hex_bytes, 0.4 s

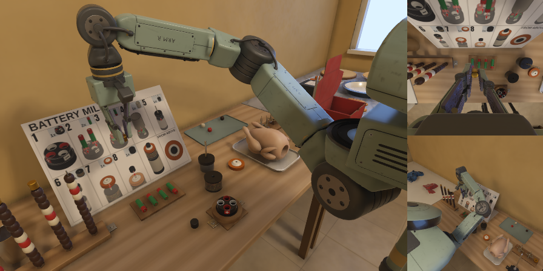R -218 269 496, -5 100 7, 75 -1 66, 14. Base. Camera 510, -3 50 86, 100 5 0

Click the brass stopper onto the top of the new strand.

72D3A970180A83C7EFF06800800800
